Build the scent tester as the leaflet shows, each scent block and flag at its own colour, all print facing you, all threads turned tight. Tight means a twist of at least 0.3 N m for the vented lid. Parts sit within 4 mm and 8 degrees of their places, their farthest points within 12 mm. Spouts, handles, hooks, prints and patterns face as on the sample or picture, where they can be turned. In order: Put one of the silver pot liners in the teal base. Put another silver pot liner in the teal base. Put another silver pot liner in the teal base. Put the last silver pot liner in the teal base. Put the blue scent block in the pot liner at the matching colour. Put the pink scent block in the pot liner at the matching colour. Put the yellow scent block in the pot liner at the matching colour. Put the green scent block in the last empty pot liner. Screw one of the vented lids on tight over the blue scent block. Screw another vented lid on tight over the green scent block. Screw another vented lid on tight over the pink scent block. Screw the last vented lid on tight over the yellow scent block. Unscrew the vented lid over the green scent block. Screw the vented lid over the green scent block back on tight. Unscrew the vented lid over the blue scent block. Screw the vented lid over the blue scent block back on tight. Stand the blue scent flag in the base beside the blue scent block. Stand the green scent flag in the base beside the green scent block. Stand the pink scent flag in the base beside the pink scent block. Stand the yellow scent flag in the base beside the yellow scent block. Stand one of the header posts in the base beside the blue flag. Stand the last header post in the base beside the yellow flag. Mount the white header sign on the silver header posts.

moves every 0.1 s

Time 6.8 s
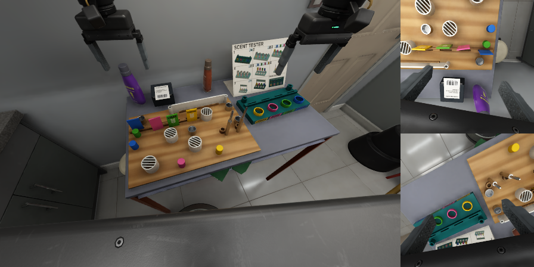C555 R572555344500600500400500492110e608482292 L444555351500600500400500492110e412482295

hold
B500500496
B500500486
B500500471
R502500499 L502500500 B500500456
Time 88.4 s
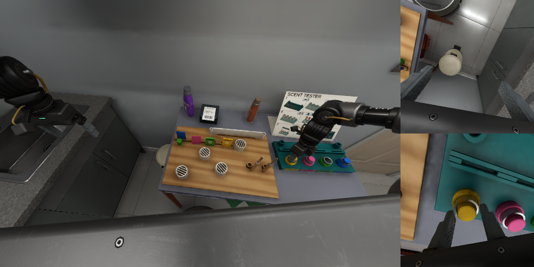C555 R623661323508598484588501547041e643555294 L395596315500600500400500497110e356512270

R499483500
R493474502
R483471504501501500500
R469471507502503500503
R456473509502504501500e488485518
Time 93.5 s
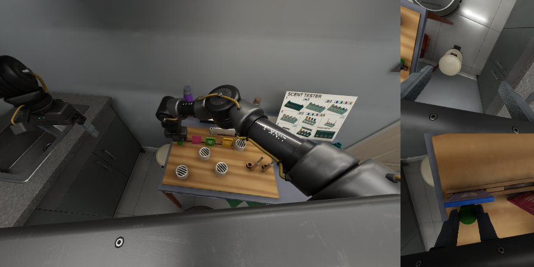C555 R470665355501599517600500497028e519569323 L395596315500600500400500497110e357512270

R506460499
R512453497
R526454495
R539461493
R549470491e551467518
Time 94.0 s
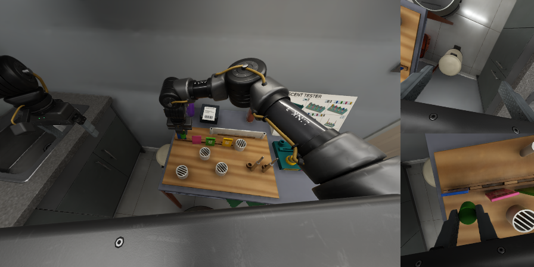C555 R479644353501598518600500497028e534554332 L395596315500600500400500497110e357512270

R556477490e553469514
R559484489e553472510
R560489489e554474506
R560493489
R560494489
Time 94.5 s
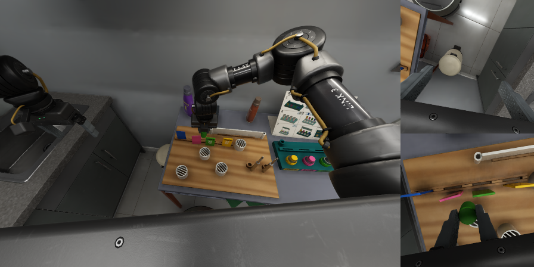C555 R508635348501598518600500497028e561540336 L395595315500600500400500497110e357511270

R561496490
R562497490
R561498490e557496490
R560499490e556496486
R559500490e559496481
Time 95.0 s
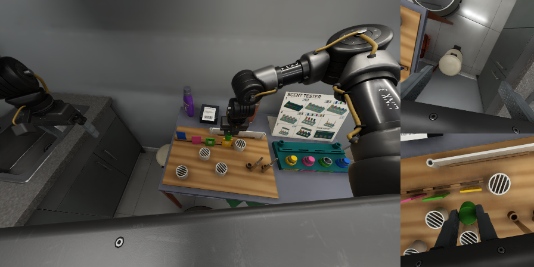C555 R538635343501598517600500497028e591538332 L395596315500600500400500497110e356512270

R560500490
R559499491
R561500490
R561502490
R561502490
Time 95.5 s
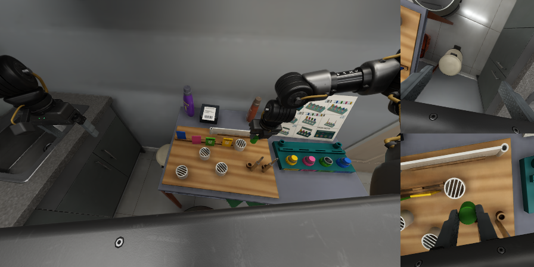C555 R569634338500599517600500497028e622539317 L395595315500600500400500497110e357512270

R559502491
R559503491
R559504491
R560505491
R560505491
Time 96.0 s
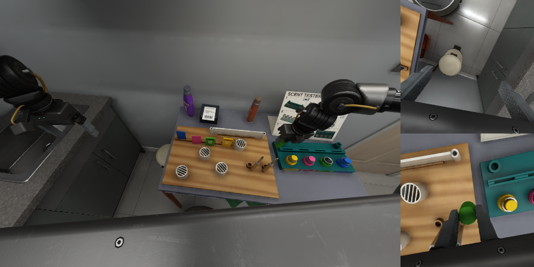C555 R600636334500599517600500497028e646544291 L395595315500600500400500497110e357512270

R560506490
R560506490e521508452
R559508490e517507456
R559509491
R559511490
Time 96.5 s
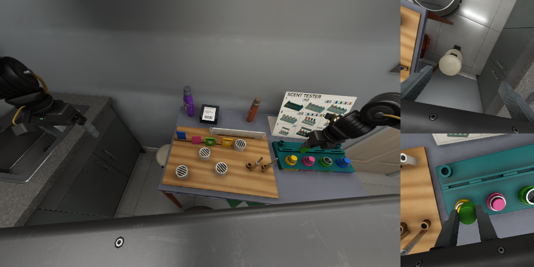C555 R630641329500599517600500496028e656549267 L395596315500600500400500497110e357512270

R558511490
R558513490501500500500
R556514491
R554516491
R543516492
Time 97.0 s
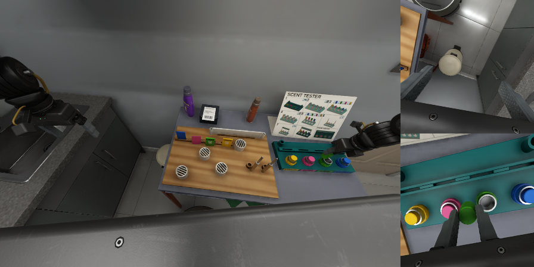C555 R659648324500598518600501497028e658552257 L395596315500600500400500497110e356512271

R528514495500500499500
R514508498
hold
hold
hold
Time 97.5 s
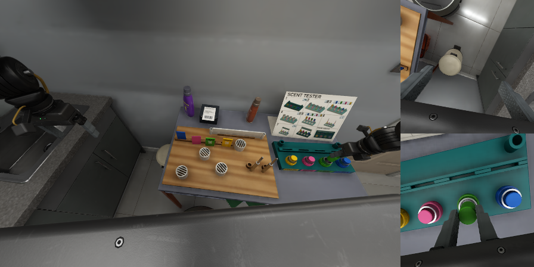C555 R667651322501598517600500497028e658553257 L395596315500600500400500497110e357512270

hold
R500504499
R499508499
R499511500
R499511500
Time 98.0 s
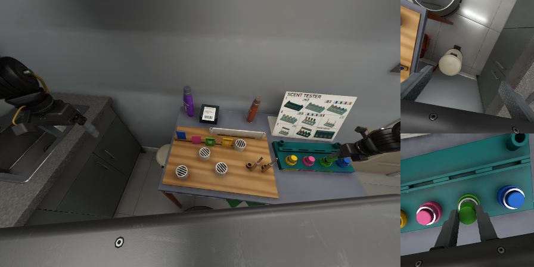C555 R667654322501598518600500496028e658553258 L395596315500600500400500497110e356512270

R500512499
R500513500
R500515500
R500514500
hold
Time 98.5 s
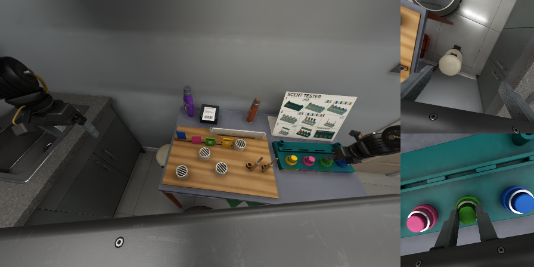C555 R667661322501598517600500496028e657554262 L395596315500600500400500497110e356512270

R499503500
R500501500
hold
hold
R500501500500500500513
hold
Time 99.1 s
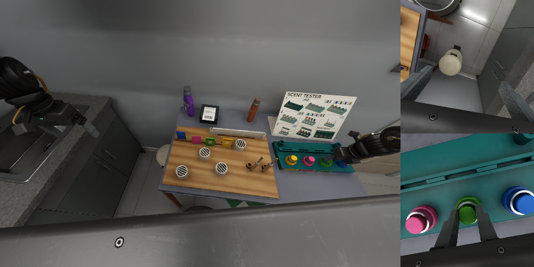C555 R667661322501598518600500496028e657554262 L395596315500600500400500497110e357512271

hold
hold
hold
hold
R500494500
R499484500
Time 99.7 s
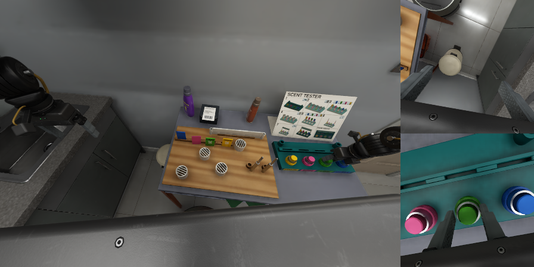C555 R667661322501598518600500497041e657554262 L395596315500600500400500497110e357512270

R493475501500501500500
R484472504499503500500
R471474507498505500532
R458478510497506501500
R449484513497507501500
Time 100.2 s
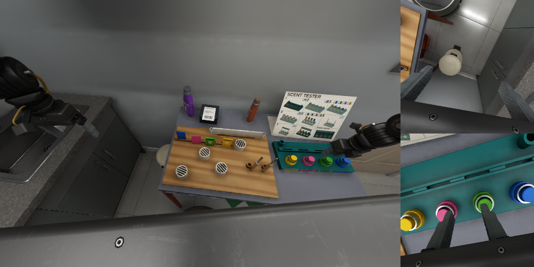C555 R656649325501599516600500490051e658552260 L395596315500600500400500497110e356512271

R446490514497508500500
R445495513497509500500
R444498513497509501500
R444500513497509501500
R445502513497508501500
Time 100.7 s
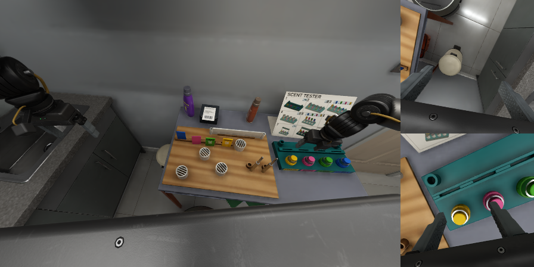C555 R628646331503599511597500476073e653551276 L395596315500600500400500497110e357512271

R444504513497508501500e479498547
R445506513497508501500e475499547
R444506514498508501500e471502547
R445507513498508502500e469504544
R444508512498508502500
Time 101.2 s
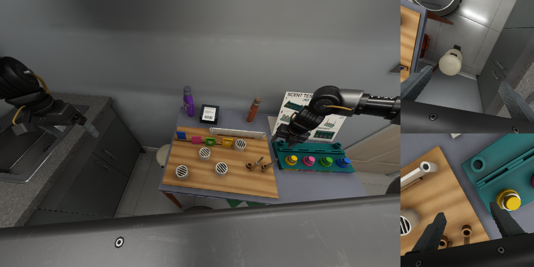C555 R600649338503600506593500462073e640552300 L395596315500600500400500497110e357512270

R445509512497508502500
R445510513497508501500
R446511513498508501500
R447513512498507501500
R447515512499506502500e456513529
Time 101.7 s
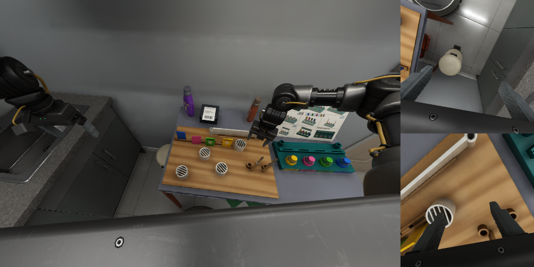C555 R572654345501600501586500450073e619557319 L395596315500600500400500497110e357512270

R456516510499505501500e461512523
R469516507
R483512504500502501500
R494506502
hold
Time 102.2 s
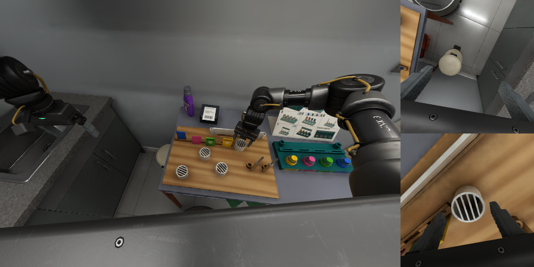C555 R558661348500600500584500445073e607562326 L395596315500600500400500497110e357512270

hold
hold
R500509500500499499500
R500519500
R501522500
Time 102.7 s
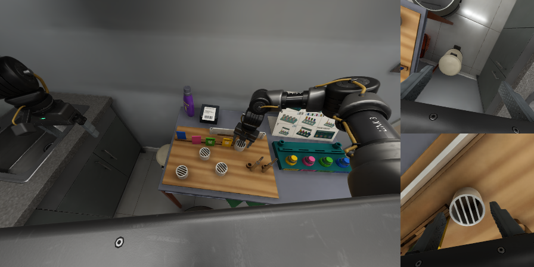C555 R558664348501600500584500446073e606565326 L395596315500600500400500497110e357512270

R501518501
R500511500
hold
hold
R500499500500500500460
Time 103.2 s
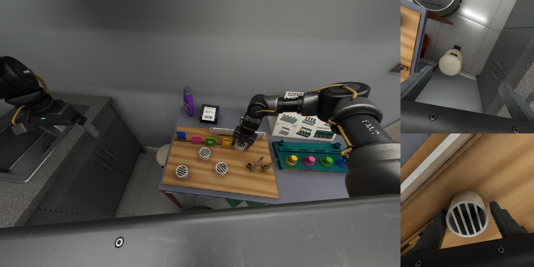C555 R558669348500600500584500446073e605568326 L395596315500600500400500497110e357512270

R500500500500500500460
R501500500500500500460
R500500500500500500460
R500498500500500500490
R500488500500500500490
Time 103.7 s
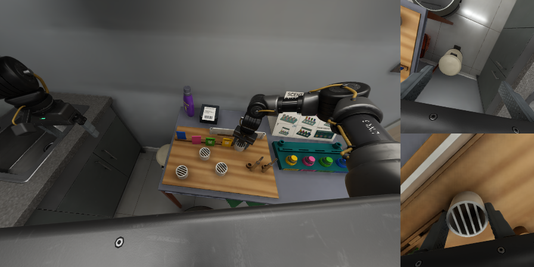C555 R558669348501600500584500446057e604568326 L395596315500600500400500497110e357512270

R501477500500500500490
R506469498500498500500
R513469496500495500500
R528471492500490500500e529475487
R541473488499485500500e537475480
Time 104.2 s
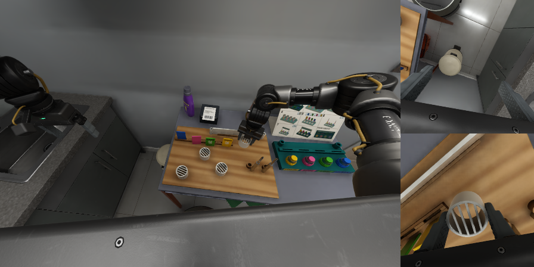C555 R564655347501600501588500452057e612558324 L395596315500600500400500497110e357512270

R551478486499482500500e544479472
R553483486499481500500e541485470
R554487486500480500500e541488466
R554488487500480500500e538489463
R554492487500481500500e535492462
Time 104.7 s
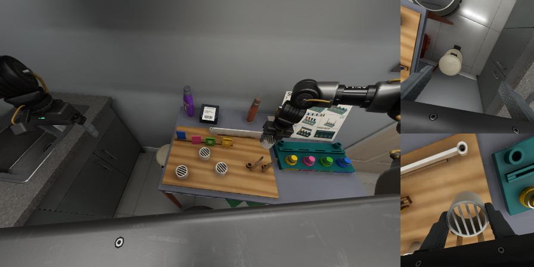C555 R590647340500600500599500484057e633550307 L395596315500600500400500497110e356512270

R554492488500480500500
R554493488500480500500
R556494488500480499500
R556496488500480499500
R557497488500480500500
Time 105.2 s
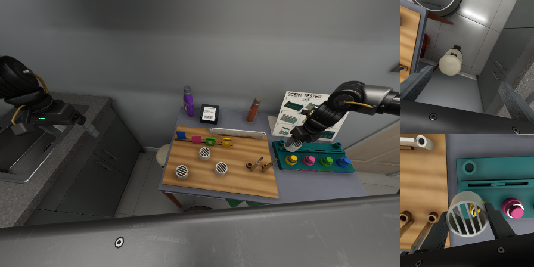C555 R618643334500600500598500519057e648548288 L395596315500600500400500497110e356512270

R556498489500481500500
R557499489500481499500
R557500489500482499500
R558502489500483500500
R557503489500484500500
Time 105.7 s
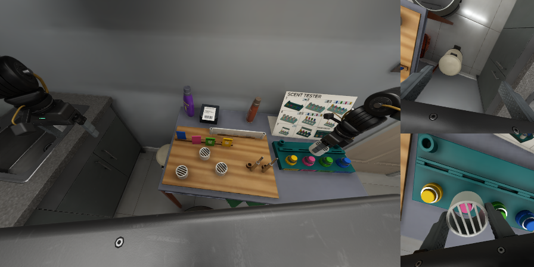C555 R647643328499600500588501548057e654550273 L395596315500600500400500497110e357512270

R558505490500484499500e503499490
R557506490500485499500
R556506491501486499500
R556508490500487499500
R553510491500488499500
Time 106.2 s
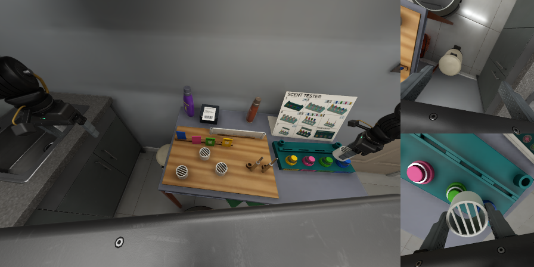C555 R676647322500600500573500569057e655551272 L395596315500600500400500497110e357512270

R541510494500491499500
R528510496500494499500
R514506498
R504502499500499500500
hold
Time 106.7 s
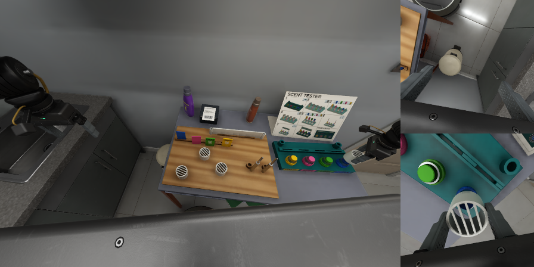C555 R689651320500600500566500575057e652554278 L395596315500600500400500497110e356512270

hold
hold
hold
hold
R500500501
hold
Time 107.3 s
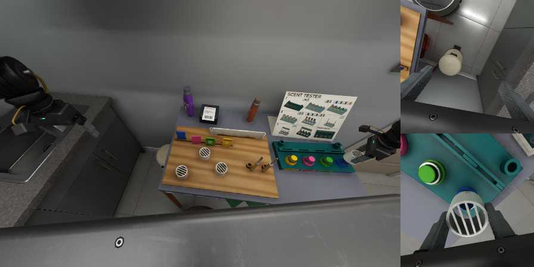C555 R689651320500600500566500575057e652554278 L395596315500600500400500497110e356512270

hold
hold
R499507499
R499515498500499500500
R500521499
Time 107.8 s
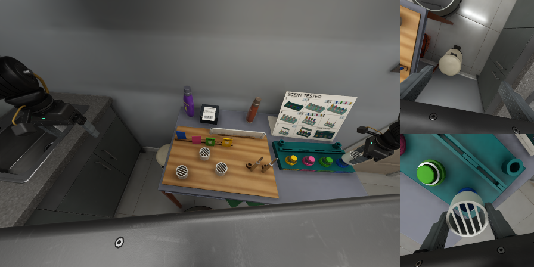C555 R689653320500600500565500576057e652555279 L395596315500600500400500497110e357512270

R500521500
R500516500
R500511500
R500507499
R500506499
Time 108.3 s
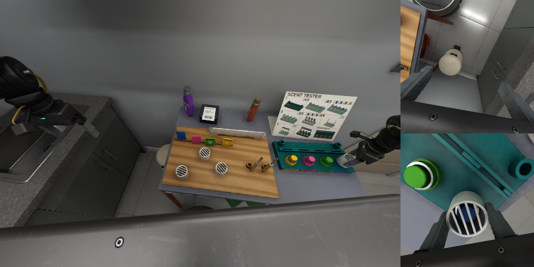C555 R689661320500600500565500576057e650560281 L395596315500600500400500497110e356512270

R500504500
hold
hold
hold
R500500500500499500500
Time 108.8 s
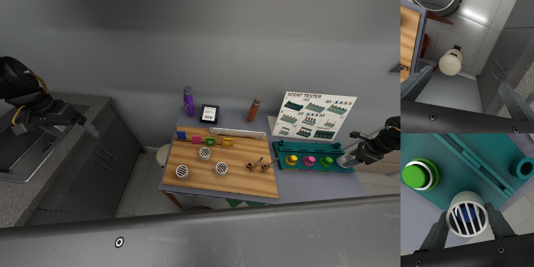C555 R690662320500600500565500576057e650560282 L395596315500600500400500497110e357512271

R500498500500498500500
R500497500
R500497500500503500500
R500497500500522500500
R500497500500542500500
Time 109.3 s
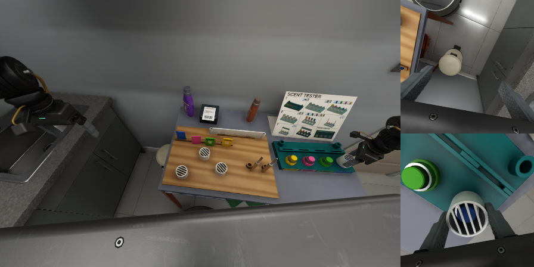C555 R689661320500600500572500569057e650560281 L395596315500600500400500497110e356512270

R500497500500553500500
R500497500500556500500
R500497500500555500500
R500497500500556500500
R500497500500556500500
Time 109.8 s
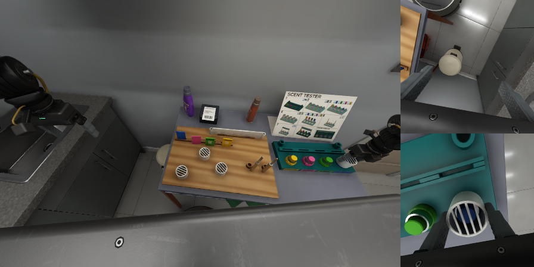C555 R689662320500600500598500481057e650563280 L395596315500600500400500497110e356512270

R500496500500556500500
R500496500500556500500
R500497500500552500500
R500499500500534500500
R500502500500514500500
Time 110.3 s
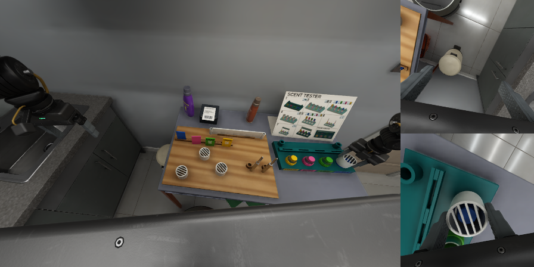C555 R689662320500600500549500413057e650565280 L395596315500600500400500497110e356512270

hold
hold
hold
R500501500500523500500
R500501500500546500500
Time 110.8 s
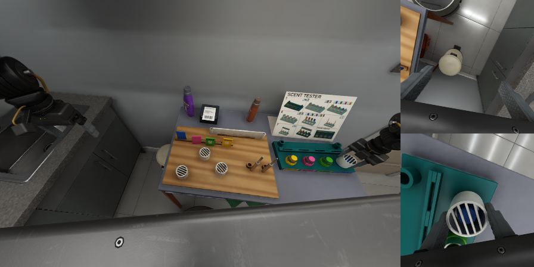C555 R689662320500600500538500407057e650566281 L395596315500600500400500497110e357512271

R500501500501559501500
R500501500501559500500
R500501500501559500500
R500501500501559500500
R500501500501559500500
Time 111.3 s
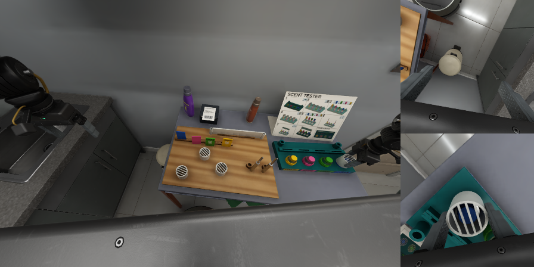C555 R689662320500600500439500421057e649569281 L395596315500600500400500497110e356512270

R500501500501560500500
R500501500501559500500
R500501500501560500500
R500501500501559500500
R500501500501559500500
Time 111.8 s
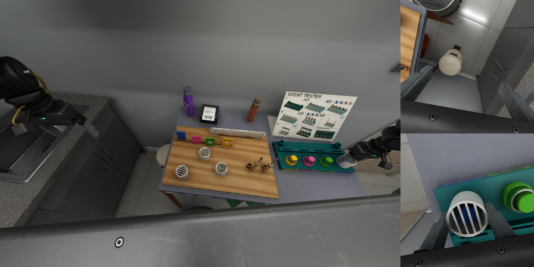C555 R689662320500600500401500514057e647572282 L395596315500600500400500497110e356512270

R500501500501559500500
R500501500501560500500
R500501500501559500500
R500501500500560500500
R500501500500559500500
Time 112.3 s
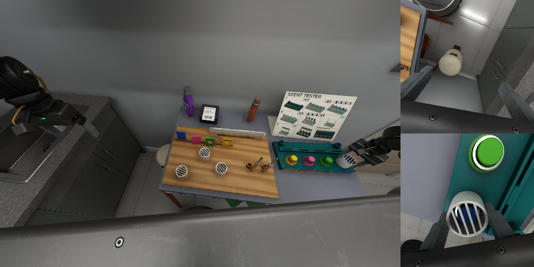C555 R689662320500600500463500593057e646574283 L395596315500600500400500497110e356512270

R500501500500555500500
R500501500500536500500
hold
R500501500500503500500
hold
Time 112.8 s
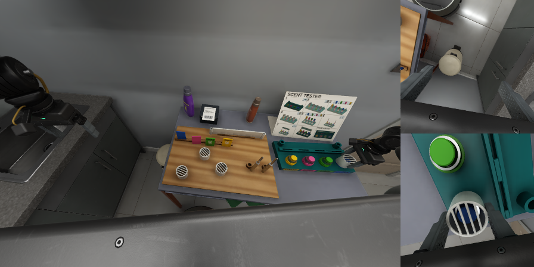C555 R689662320500600500515500599057e646574284 L395596315500600500400500497110e357512270

hold
R500501500500499500514
hold
hold
hold
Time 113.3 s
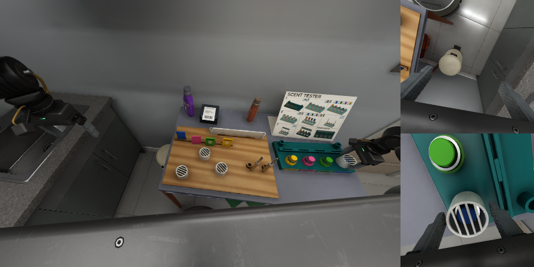C555 R689663320500600500515500599071e646575284 L395596315500600500400500497110e357512270

R500499500500486500500
R500499500500463500500
R500499500500444499500
R500499500501438500500
R500499500500436500500
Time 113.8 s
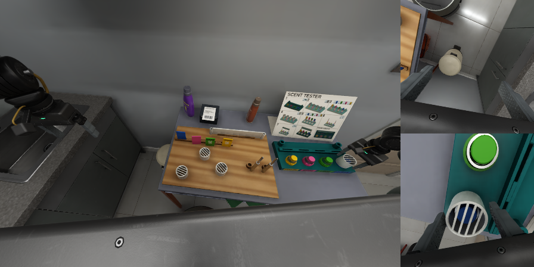C555 R689662320500600500451500587071e647574283 L395596315500600500400500497110e357512270

R500499500500437500500e503493497
R499500500500436500500
R500500499500436500500
R500500500500437500500
R500499500500436499500
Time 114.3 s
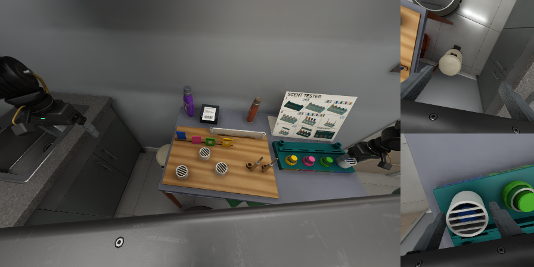C555 R689662320500600500400500494071e648571282 L395596315500600500400500497110e357512270

R500499500500436499500
R500499500500436500500
R500500500500437500500
R500500501500436500500
R500500500500436500500
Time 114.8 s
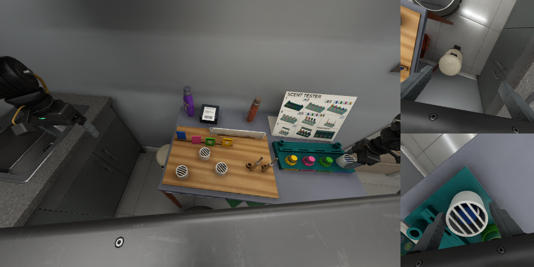C555 R689662320500600500462500407071e649568281 L395596315500600500400500497110e357512270

R500499500500436500500
R500499500500436500500
R500499500500437500500
R500500500501437500500
R500500500501436500500
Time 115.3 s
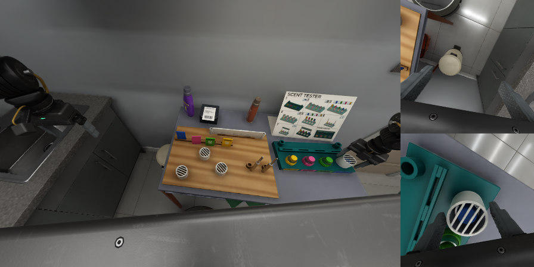C555 R689662320500600500567500426071e650565281 L395596315500600500400500497110e357512270

R500500500500450500460
R500499500500473500460
R500500500500493500460
R500500500500500500460
R500500500500501500460
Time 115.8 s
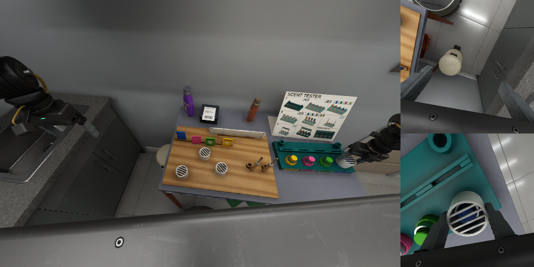C555 R689662320500600500593500463057e650564281 L395596315500600500400500497110e357512270

R500500500500500500490
R500501500500514500490
R500502500500537500490
R500502500500556500500e500502500
R500502500500563500500
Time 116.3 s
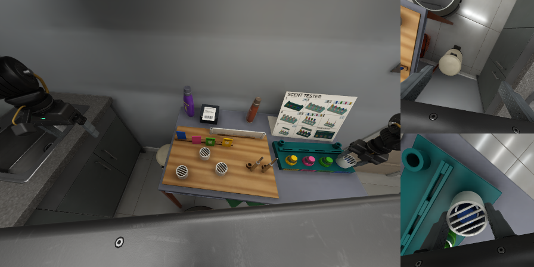C555 R689662320500600500560500420057e650565281 L395596315500600500400500497110e357512270

R500502500500565500500
R500502500500564500500
R500502500500564500500
R500502500500564500500
R500503500500565500500
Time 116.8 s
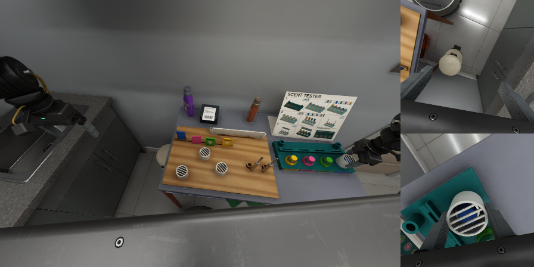C555 R689662320500600500455500411057e649568281 L395596315500600500400500497110e357512270

R500503500500564501500
R500503500500565501500
R500503500500565501500
R500503500500565501500
R500503500500564501500
